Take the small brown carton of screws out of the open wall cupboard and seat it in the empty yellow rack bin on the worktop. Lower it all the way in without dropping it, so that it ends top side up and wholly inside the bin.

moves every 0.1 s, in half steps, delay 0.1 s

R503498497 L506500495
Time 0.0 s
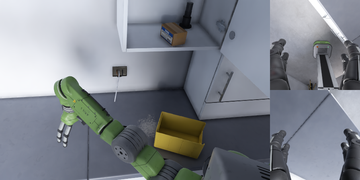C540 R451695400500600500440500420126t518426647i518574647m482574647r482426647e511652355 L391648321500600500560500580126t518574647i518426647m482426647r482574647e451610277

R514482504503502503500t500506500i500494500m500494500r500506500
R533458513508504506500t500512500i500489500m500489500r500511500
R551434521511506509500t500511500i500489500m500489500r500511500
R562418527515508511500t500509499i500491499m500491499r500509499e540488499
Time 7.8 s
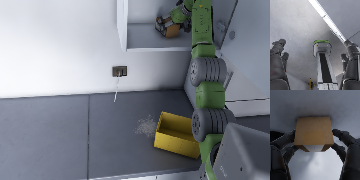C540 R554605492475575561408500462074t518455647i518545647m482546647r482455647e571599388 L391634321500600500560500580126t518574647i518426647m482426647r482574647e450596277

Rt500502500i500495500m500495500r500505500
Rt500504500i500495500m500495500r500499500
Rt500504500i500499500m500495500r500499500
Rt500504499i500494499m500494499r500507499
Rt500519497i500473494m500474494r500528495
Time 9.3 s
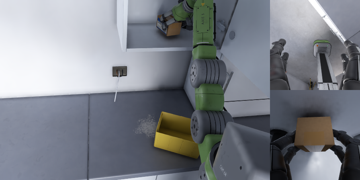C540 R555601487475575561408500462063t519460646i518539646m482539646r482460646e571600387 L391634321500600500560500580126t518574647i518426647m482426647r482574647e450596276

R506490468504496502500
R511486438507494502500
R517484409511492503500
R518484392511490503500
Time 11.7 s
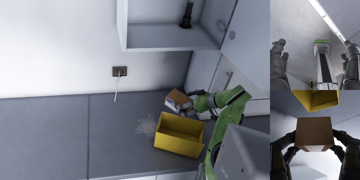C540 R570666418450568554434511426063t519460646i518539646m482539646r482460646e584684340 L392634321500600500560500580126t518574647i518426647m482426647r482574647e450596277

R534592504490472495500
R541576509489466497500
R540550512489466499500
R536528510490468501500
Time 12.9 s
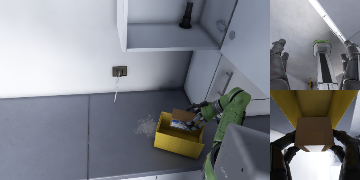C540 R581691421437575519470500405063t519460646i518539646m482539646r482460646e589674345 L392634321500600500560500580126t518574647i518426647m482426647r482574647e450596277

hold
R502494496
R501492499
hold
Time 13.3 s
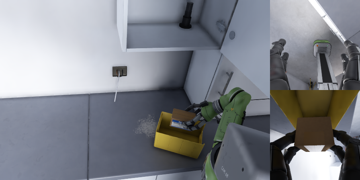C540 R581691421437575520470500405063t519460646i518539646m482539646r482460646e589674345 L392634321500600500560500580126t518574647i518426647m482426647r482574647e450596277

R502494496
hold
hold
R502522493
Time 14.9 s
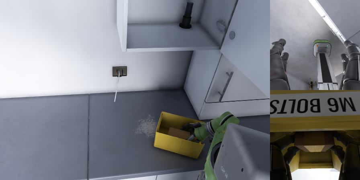C540 R582726420437575520470500405063t518460646i518539646m482539646r482460646e588700342 L392634321500600500560500580126t518574647i518426647m482426647r482574647e450597277

hold
hold
R500504497
R499506496t500528493i500460487m500460487r500540488
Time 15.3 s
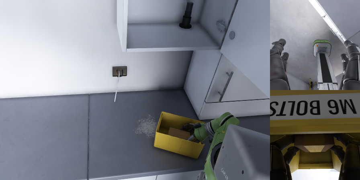C540 R582726420437575520470500405063t518460646i518539646m482539646r482460646e588701342 L392634321500600500560500580126t518574647i518426647m482426647r482574647e450597277

Rt500510499i500485498m500485498r500514498
Rt500499500i500500501m500500501r500499500
Rt500499500i500501500m500501500r500499500
Rt500499500i500502500m500502500r500499500
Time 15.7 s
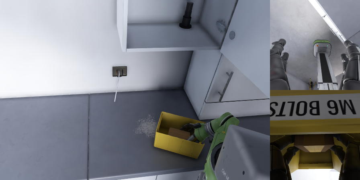C540 R582726420437575520470500405067t518457646i518540647m482540647r482458646e588701342 L392634321500600500560500580126t518574647i518426647m482426647r482574647e450597277

R500504497t500499500i500502500m500502500r500499500
Rt500496500i500505500m500505500r500496500
Rt500496500
Rt500498500r500498500
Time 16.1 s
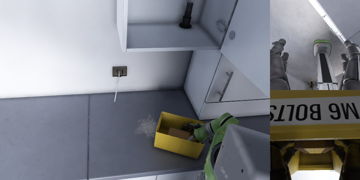C540 R582728420437575520470500405073t518455646i518544646m482544647r482455646e588701342 L392634321500600500560500580126t518574647i518426647m482426647r482574647e450597277

hold
R500494497t500499500i500502500m500502500r500499500
R500476497
R500454497
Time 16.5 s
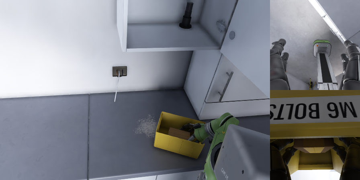C540 R582727420437575520470500405077t518453646i518546646m482547647r482454646e588701342 L392634321500600500560500580126t518574647i518426647m482426647r482574647e450597277

R500430497
R500414497
R503402497
R504400496t500498500i500503500m500502500r500497500
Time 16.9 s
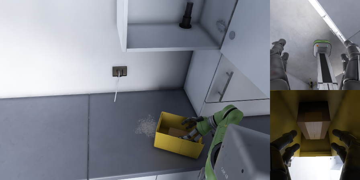C540 R582712420437575520470500405079t518452646i518547646m482547647r482453646e589696344 L392634321500600500560500580126t518574647i518426647m482426647r482574647e450596277

R507400493t500493500i500508500m500507500r500492500
R515402492i500507500
R522416491
R524436491
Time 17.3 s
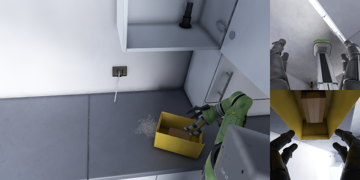C540 R584692419437575520470500405091t518446646i518553647m482553647r482446646e590676344 L392634321500600500560500580126t518574647i518426647m482426647r482574647e450596277

R516464494
R506486495
hold
hold
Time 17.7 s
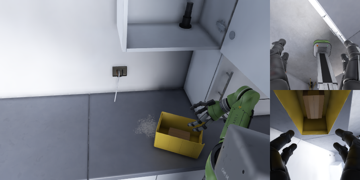C540 R587686418437575520470500405092t518446646i518554646m482554647r482446646e591666343 L392634321500600500560500580126t518574647i518426647m482426647r482574647e450596277

R500498497
hold
hold
hold
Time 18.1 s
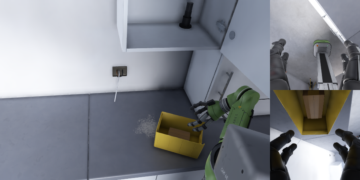C540 R587686419437575520470500405092t518446646i518554646m482554647r482446646e591666343 L392634321500600500560500580126t518574647i518426647m482426647r482574647e450596277

hold
hold
hold
hold
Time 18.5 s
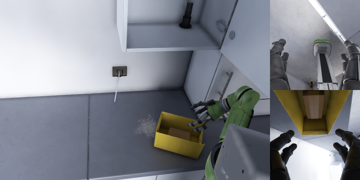C540 R587686419437575520470500405092t518446646i518554646m482554647r482446646e591666343 L392634321500600500560500580126t518574647i518426647m482426647r482574647e450596277

hold
hold
hold
hold
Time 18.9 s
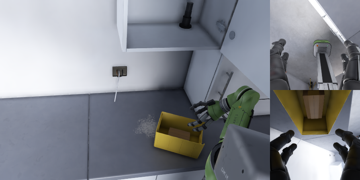C540 R587686419437575520470500405092t518446646i518554646m482554647r482446646e591666343 L392634321500600500560500580126t518574647i518426647m482426647r482574647e450596277

done
